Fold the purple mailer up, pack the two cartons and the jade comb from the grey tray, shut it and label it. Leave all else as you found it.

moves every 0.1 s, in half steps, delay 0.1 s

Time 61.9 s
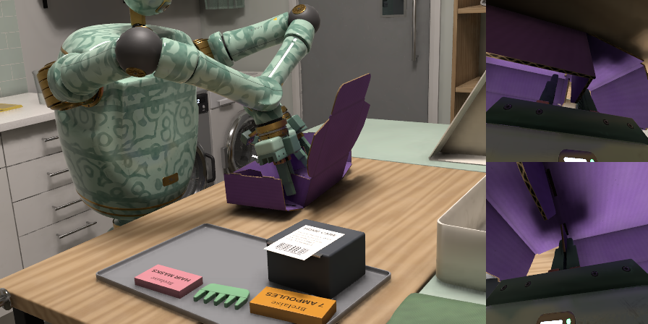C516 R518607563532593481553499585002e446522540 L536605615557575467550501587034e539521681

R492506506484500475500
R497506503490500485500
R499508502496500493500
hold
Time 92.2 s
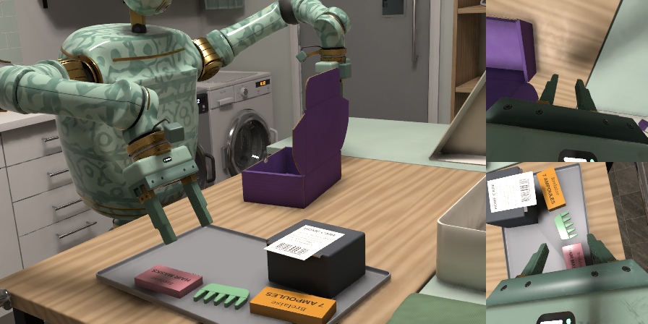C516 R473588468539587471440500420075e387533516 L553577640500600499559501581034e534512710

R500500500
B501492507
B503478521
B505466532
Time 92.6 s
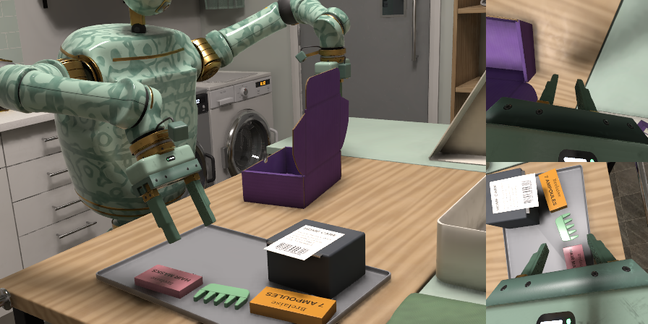C516 R476587467540587472443500418075e389533512 L552577641500600499557501582034e530512710

B505460538
B505461537
B504471527
B502485514
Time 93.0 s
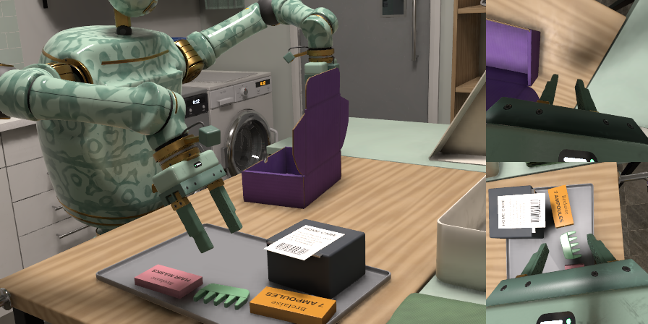C516 R487588459543587477451500413075e396533496 L545577640501600499548501588034e517512707

hold
hold
hold
hold
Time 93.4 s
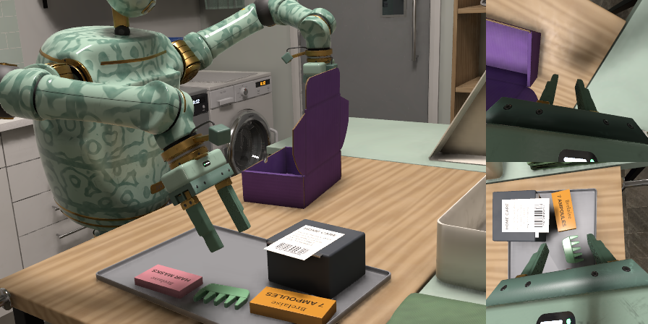C516 R489588460543587477452500412075e397533495 L545577640500600499547501588034e516512707

hold
hold
R516532494495502495492
R531566486492504490500
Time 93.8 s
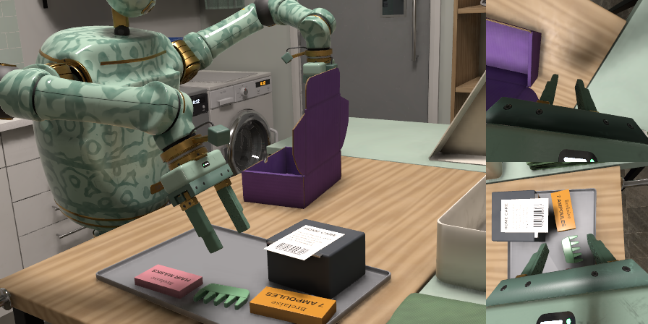C516 R489589459543587476452500412074e397533495 L544577640500600499547501588034e516512707

R536576481496504491500
R536566481497502495500
R531556484
R524542488499500498500
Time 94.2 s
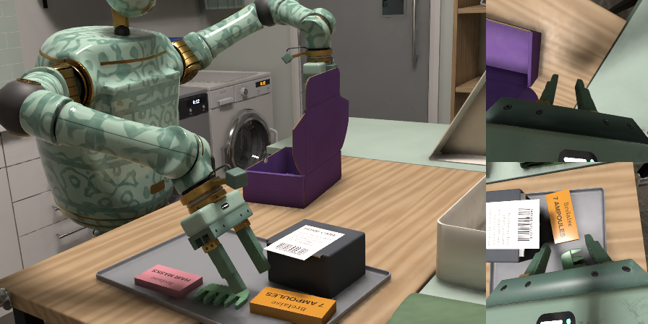C516 R498606454546584473450500414067e407541495 L545577640500600499547501588034e516512707

R517530490
R510520494
R505510497
hold
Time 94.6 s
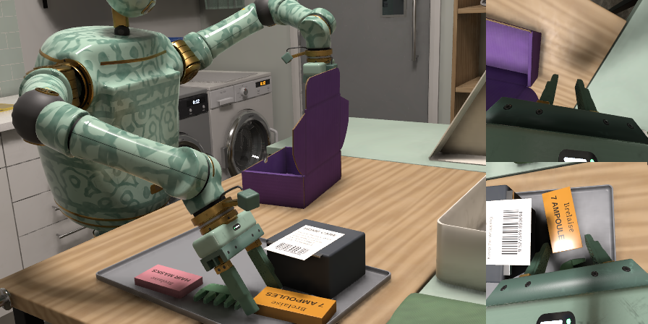C516 R500611453547584473450500414067e411544496 L545577640500600499547501588034e516512707

hold
R499498502
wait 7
R498498499
hold
hold
R500498500
hold
R500498500500500500495
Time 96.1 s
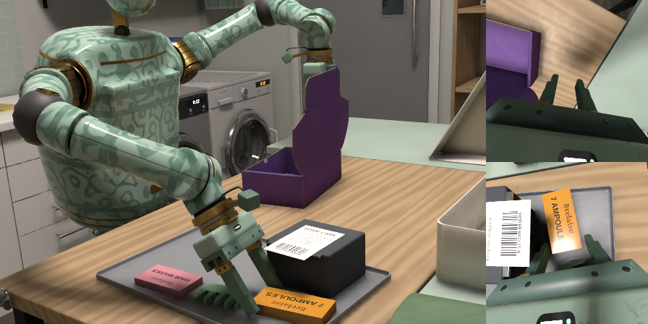C516 R501611453547584472450500414067e411544496 L545577640500600499547501588034e516512707

hold
R499498502500500500495
R499498502500500500495
R499498502500500500495
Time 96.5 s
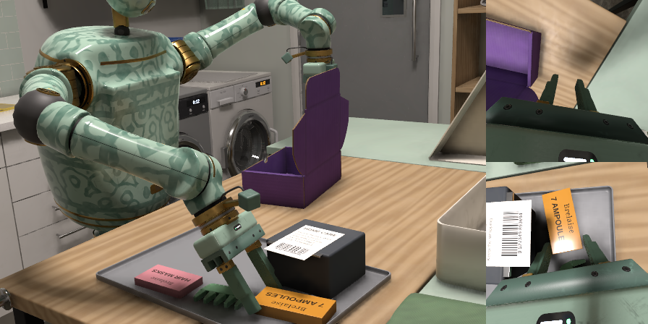C516 R501611453547584472450500414057e411544496 L545577640500600499547501588034e516512707

R499498502500500500495
hold
R500498500500500500495
hold
hold
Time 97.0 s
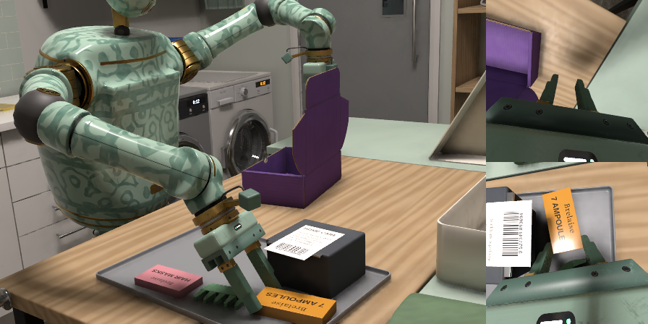C516 R501611453547584472449500414055e411544496 L545577640500600499547501588034e516512707

R484476500
R465450499
R449432505
R441424513
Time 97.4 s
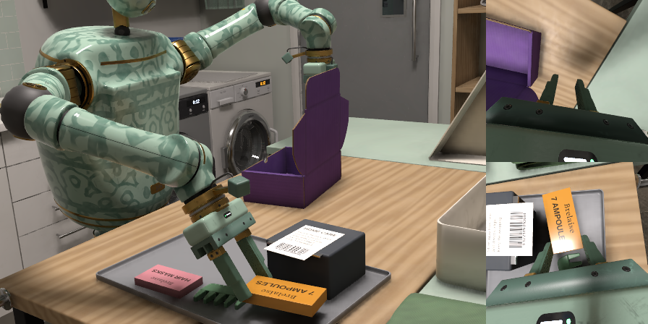C516 R494602453547584472449500414055e402540495 L545577640500600499547501588034e516512707

R438420529
R441422550
R457444584502500501500e434480505 Le500500500
R474470611503500503500
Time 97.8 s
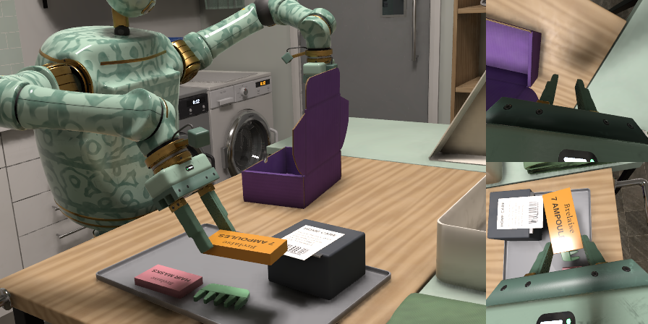C516 R482586464547584472450500414055e385534495 L544577640500600499547501588034e516512707

R484486626
R490496630503498503500
R489498632
R491498632
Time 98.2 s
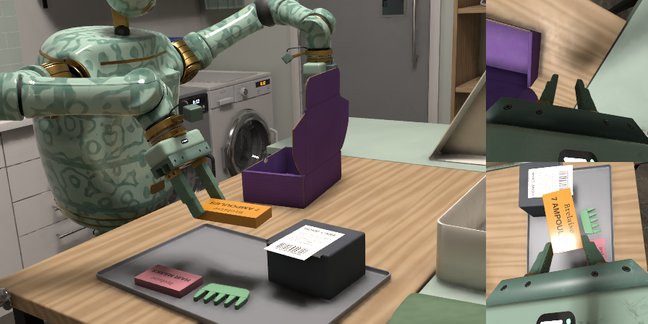C516 R479585492546585473450500413055e382534495 L545577640500600499547501588034e516512707

R497498634503498503500e537476500
R503498633e560464502
R510498633503500505500e585458507
R514498632505500505500e605458516
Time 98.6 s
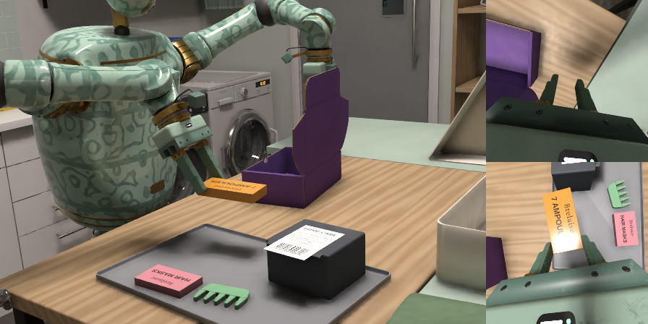C516 R478584518544586474450500413055e390529495 L544577640500600499547501588034e516512707

R518496631505498505500e612458524
R522496632
R534500627503500503500
R550500621
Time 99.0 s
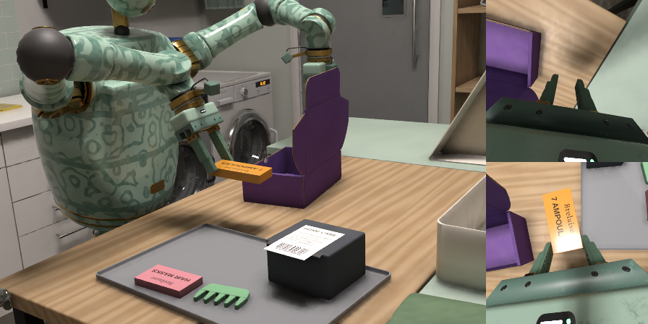C516 R484584549541588476450499413055e422519504 L544577640500600499547501588034e516512707

R562498616
R567498613502498501500
R567498613e599498593
R567498613502500501500e585498598
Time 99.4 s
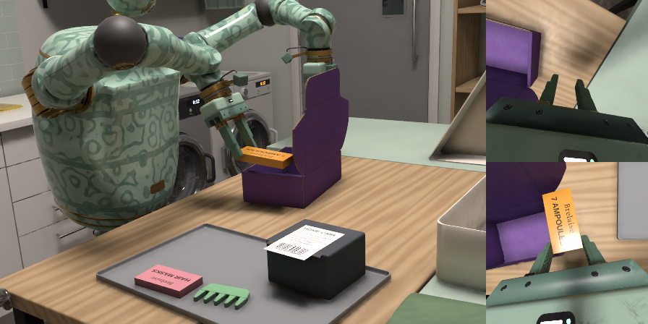C516 R496584571539589477450499413055e443517518 L545577640500600499547501588034e516512707

R569498614e577504606
R569498612e566508607
R567496611502498499500
R563496604
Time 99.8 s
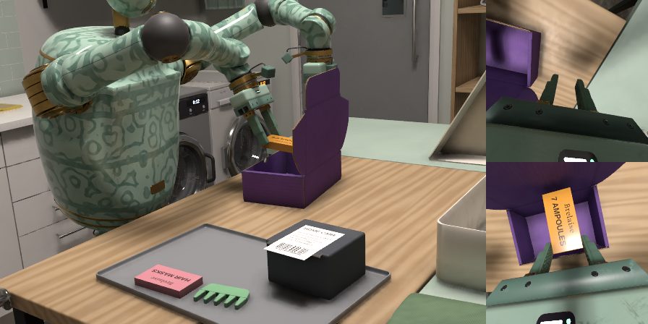C516 R513584599538590477450499413055e463519548 L545577640500600499547501588034e516512707

R537498564
R513498522
hold
hold
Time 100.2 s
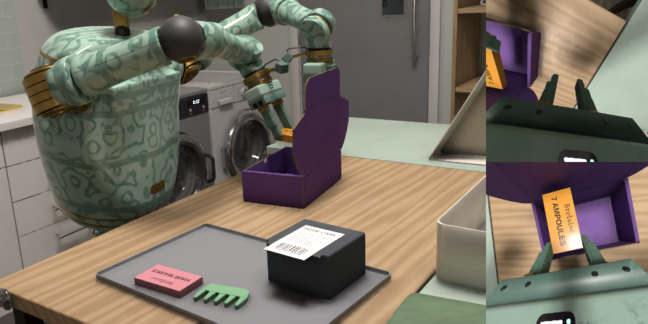C516 R518583608538590478451500413055e465520556 L544577640500600499547501588034e516512707

hold
hold
hold
hold
R507534496508500517500
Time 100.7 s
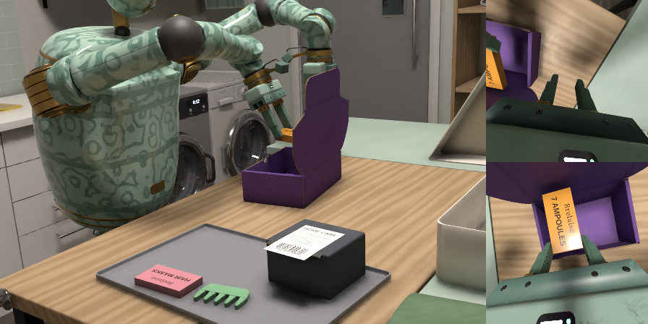C516 R518584608538590478451500413055e465520556 L545577640500600499547501588034e516512707

R515570492517500529500
R515576492517500528500
R510564494512500518500
R500550500506500510500
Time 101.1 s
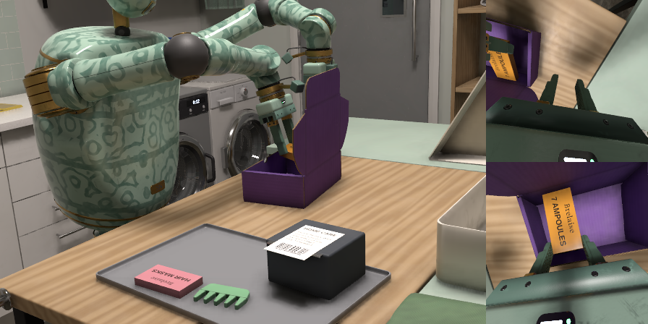C516 R521597606521597488451500413055e468533555 L545577640500600499547501588034e516512707

R497540503
R495534503
R493532502
R493530502
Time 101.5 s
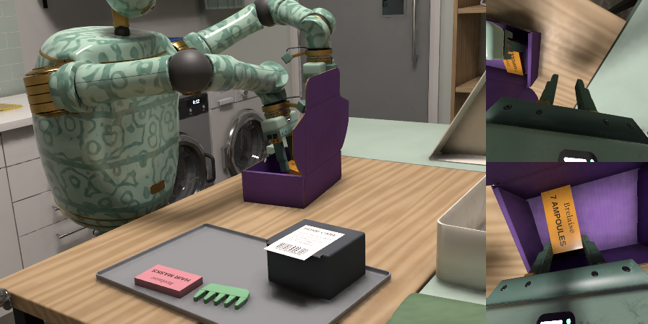C516 R521606607519598489451500413055e469538555 L544577640500600499547501588034e516512707

R493528502
R493518502499500502505
hold
R498500501501500502500
